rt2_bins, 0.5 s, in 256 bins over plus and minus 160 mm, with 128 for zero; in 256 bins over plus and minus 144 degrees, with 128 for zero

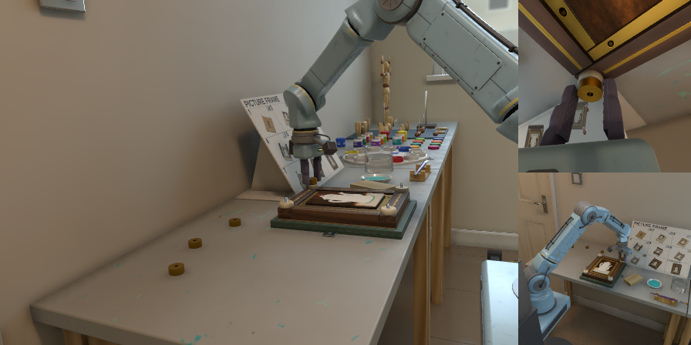R 559 -275 67, 1 1 -100, 37 93 1, 31. Base. Camera 203 691 304, 44 -87 -20, -90 -43 -7

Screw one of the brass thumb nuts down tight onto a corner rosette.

0 117 125 129 128 128 181 145 128 128 128
